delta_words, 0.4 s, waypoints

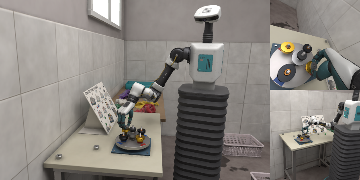R -40 432 1098, 1 100 -1, -70 0 -71, 23, tips 11 28 124, 24 65 125, 6 66 125, -9 40 59, -21 39 54. Base. Camera 1379, 0 20 98, 100 -2 0

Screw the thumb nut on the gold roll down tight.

R down 1 near 1 cw 19 close 15t507510498i499494498m499493497r499501498l500501498 B500500500
